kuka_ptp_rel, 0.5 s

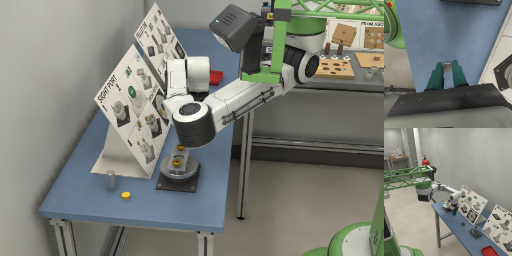R joints -55 79 97 132 -77 -92 -5, 616 -51 55, 0 0 -100, 95 31 0, 24. Torso joints 402. Base. Camera 386 1272 886, 16 -84 -52, -98 -19 0

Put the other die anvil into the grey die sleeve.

PTP_REL {A1 18.40, A2 4.69, A3 -8.97, A4 -7.93, A5 -8.54, A6 -3.14, A7 -7.13}
GRIP(0.1)
